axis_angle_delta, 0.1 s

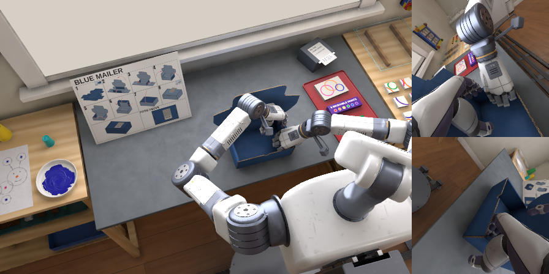R 442 -104 24, 22 -15 -96, -1 99 -16, 50, tips 15 13 125, 24 78 125, 1 77 124, -13 79 122, -28 85 110. L 488 -37 125, -4 -1 -100, -17 98 0, 69, tips 15 -6 124, 21 -91 125, 4 -88 125, -12 -88 121, -27 -90 109. Base. Camera -97 369 1349, 44 -11 -89, -24 -97 0

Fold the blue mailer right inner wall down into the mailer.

right position: 0.0 0.0 0.0; rotation: -0.98 0.10 0.14 0.1; gripper: 9.6; thumb: 0.0 -2.4 -0.1; index: -0.2 2.7 -0.1; middle: 0.1 2.7 0.1; ring: 0.1 2.3 0.0; little: 0.0 2.0 -0.8
left position: -1.5 4.0 2.4; rotation: -0.12 0.33 0.94 10.1; gripper: 6.8; thumb: 0.0 0.0 0.0; index: 0.0 0.2 0.0; middle: 0.0 0.0 0.1; ring: 0.0 0.0 0.0; little: 0.0 0.0 0.0
base: 0.0 0.0 0.0
